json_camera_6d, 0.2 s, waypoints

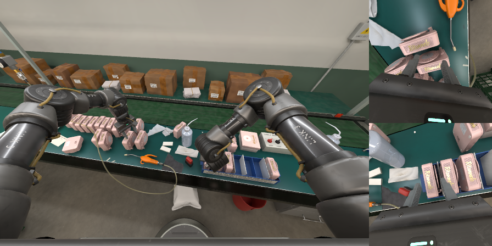R 138 181 675, 8 20 98, 99 11 -11, 50. L -345 70 794, 1 70 72, -64 55 -53, 56. Base. Head 0 46. Camera 747, 0 -70 -72
{"right": {"position": [0.138, 0.181, 0.675], "rotation": [0.132, -0.973, 0.189, 0.988, 0.113, -0.109], "gripper": 0.050}, "left": {"position": [-0.345, 0.070, 0.794], "rotation": [0.767, 0.457, -0.450, -0.641, 0.553, -0.532], "gripper": 0.056}, "base": [0.000, 0.000, 0.000], "head": [-0.001, 0.800]}

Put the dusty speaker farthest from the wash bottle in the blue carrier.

{"right": {"position": [0.138, 0.181, 0.675], "rotation": [0.132, -0.973, 0.189, 0.988, 0.113, -0.109], "gripper": 0.050}, "left": {"position": [-0.352, 0.069, 0.796], "rotation": [0.652, 0.543, -0.529, -0.758, 0.468, -0.454], "gripper": 0.056}, "base": [0.000, 0.000, 0.000], "head": [-0.001, 0.800]}
